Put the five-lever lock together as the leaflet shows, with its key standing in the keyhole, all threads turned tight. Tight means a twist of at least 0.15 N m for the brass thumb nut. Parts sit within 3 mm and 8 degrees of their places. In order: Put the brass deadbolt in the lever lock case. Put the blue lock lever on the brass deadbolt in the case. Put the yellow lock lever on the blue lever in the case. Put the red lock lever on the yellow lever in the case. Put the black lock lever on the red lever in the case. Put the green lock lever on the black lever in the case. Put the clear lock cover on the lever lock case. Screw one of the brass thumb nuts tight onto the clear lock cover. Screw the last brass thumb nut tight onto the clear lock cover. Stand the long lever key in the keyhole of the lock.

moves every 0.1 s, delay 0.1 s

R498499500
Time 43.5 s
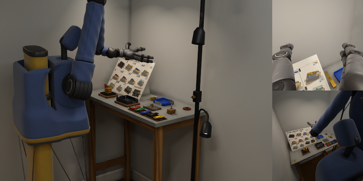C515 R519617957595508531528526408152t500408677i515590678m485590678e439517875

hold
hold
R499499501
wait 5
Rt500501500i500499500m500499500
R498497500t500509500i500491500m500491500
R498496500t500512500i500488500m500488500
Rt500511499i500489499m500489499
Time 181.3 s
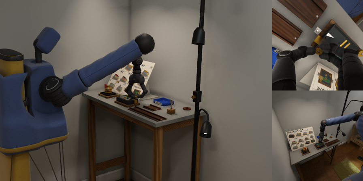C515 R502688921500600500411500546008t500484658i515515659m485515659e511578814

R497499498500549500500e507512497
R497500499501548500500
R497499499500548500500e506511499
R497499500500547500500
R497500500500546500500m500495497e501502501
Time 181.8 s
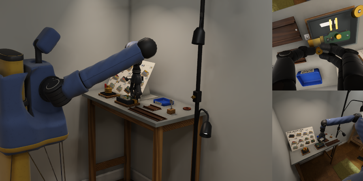C515 R502688921500600500483500598008t500484657i515515659m485515660e514584814

R497499500500544500500e492485500
R497499501500543500500e485473502
R497499500500537500500e490482501
R498499500501527500500t500504498m500496498
Rt500502499i500498499m500498499
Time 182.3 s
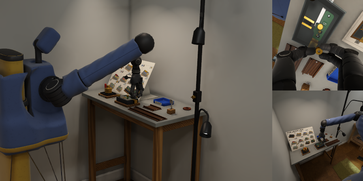C515 R501688921500600500555500583008t500484657i515515659m485515659e510576814

R499498500500497500500t500499500i500499500m500499500
R499497500500481500500t500498500i500501500m500502500e497495501
R499497500500468500500t500497500i500503500m500503500
R499497500500459499500
R500497500500455499500m500502500e494491501
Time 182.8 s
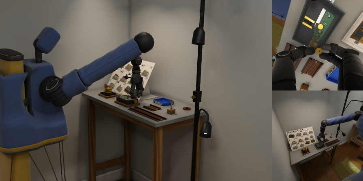C515 R501688921500600500522500598014t500481658i515518660m485517659e509574814

R500497500499454500500
R500497500499453500500e493490502
R500498501500453499500
R500498501500452499500t500499500e493490501
R500498501500451500500m500501500
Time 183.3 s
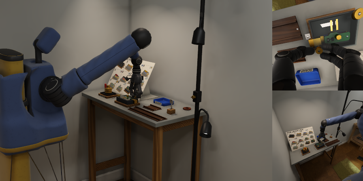C515 R502687921500600500446500584015t500480657i515519660m485518659e504567815

R499499501500451500500e492490503
R499499501500451499500t500499501
R499498501500450499500i500501500e491489505
R499498501500450500500m500501501
R499498502500451500500e491489505
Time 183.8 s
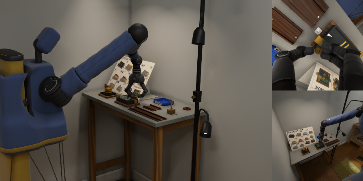C515 R502687921500600500400500506017t500479658i515519660m485519659e499561817

R499499502500451499500
R498498502500451499500
R498498501500451499500e489489505
R498499500500451499500
R497498501500451499500e488488506
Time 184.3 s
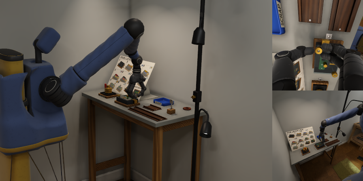C515 R502687922500600500442500418018t500479658i515520660m485520660e493554820

R497498501500451500500
R498498500500451500500e488489507
R498499500500451499500
R497499500500451499500
R497498499500451499500e486489508
